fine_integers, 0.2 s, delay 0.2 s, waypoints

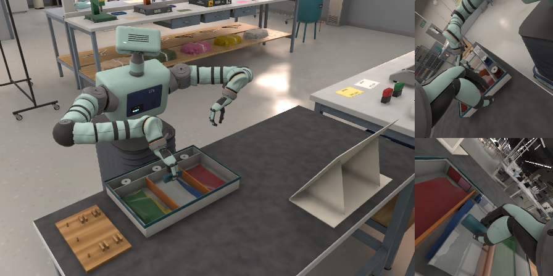R 561 -156 77, 2 6 -100, 100 -8 1, 13, tips 14 26 104, 18 51 106, 4 53 105. L 480 147 169, 0 0 -100, 3 100 0, 17, tips 12 -24 104, 18 -54 105, 3 -55 105. Base. Camera 1462 -757 856, -66 57 -50, 65 76 0
56054,-15637,7657,-22813,-21167,-790,1318,1409,2621,10430,1776,5126,10606,406,5272,10509,47971,14670,16868,531,31401,-39,1747,1237,-2444,10409,1751,-5428,10496,326,-5474,10507,0,0,0

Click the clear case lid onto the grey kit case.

55951,-15805,7403,-22757,-21223,-789,31,1781,4165,9913,1677,3744,10112,401,4832,10350,47851,14680,16917,542,31467,-128,1725,1236,-2460,10407,1753,-5421,10497,324,-5469,10511,-24,20,-1
